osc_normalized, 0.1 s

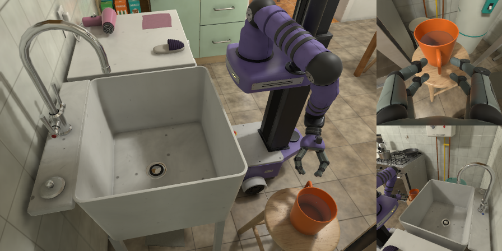R -54 456 40, 30 76 -58, 93 -36 0, 44, tips 18 -30 146, 18 30 147, -18 30 147, -18 -30 147. Camera 510 944 923, -11 -69 -72, -98 18 -2

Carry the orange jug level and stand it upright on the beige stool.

[-0.011, -0.032, 0.065, 0.000, 0.000, 0.000, 0.29, 0.000, 0.000, 0.000, 0.000, 0.000, 0.000, 0.000, 0.000, 0.000, 0.000, 0.000, 0.000]
